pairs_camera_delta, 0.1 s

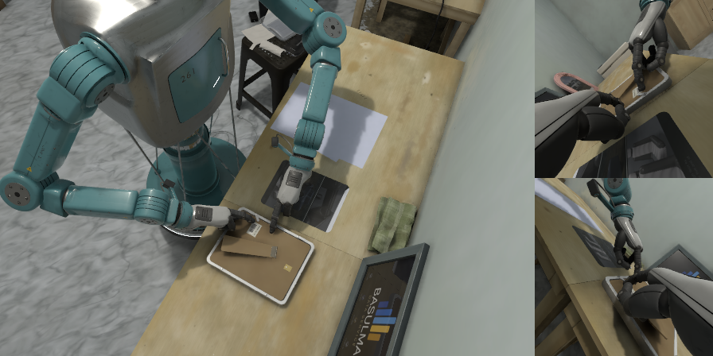R -100 130 1002, 30 47 83, 95 -12 -28, 0, tips 33 78 94, 29 111 121, 6 40 64. L 43 94 1024, -9 71 70, 28 -66 70, 0, tips 33 -78 94, 29 -112 120, 6 -40 64. Camera 942, -1 -48 -88

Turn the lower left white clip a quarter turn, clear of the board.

R: position x=+6 y=+0 z=+3 rotation rx=+0.1 ry=-0.2 rz=+0.1 thumb thumb_x=+0 thumb_y=+0 thumb_z=+0 index index_x=-1 index_y=-1 index_z=+0 middle middle_x=+0 middle_y=+0 middle_z=+1 | L: position x=+3 y=+4 z=+25 rotation rx=+5.0 ry=+1.8 rz=-0.9 thumb thumb_x=+0 thumb_y=+0 thumb_z=+1 index index_x=-3 index_y=+35 index_z=+6 middle middle_x=+0 middle_y=+0 middle_z=+0
